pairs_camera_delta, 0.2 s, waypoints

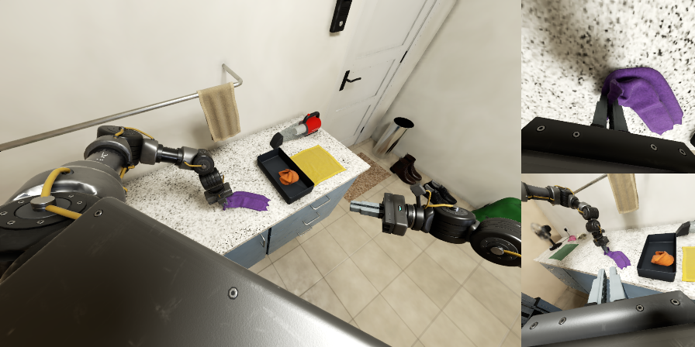R 287 100 532, -86 -11 49, 45 -62 65, 7. L -174 143 833, 8 59 80, 90 -39 20, 6. Base. Head 25 52. Camera 1044, 0 -62 -79

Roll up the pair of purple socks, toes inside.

R: position x=+1 y=-1 z=+2 rotation rx=-6.9 ry=-1.6 rz=+4.4 grip=+1 | L: position x=+4 y=-7 z=-7 rotation rx=+0.5 ry=+0.6 rz=-0.8 grip=-2 | base forward=+0 left=+0 turn_left=+0.0 | head pan=-0.1 tilt=+0.0
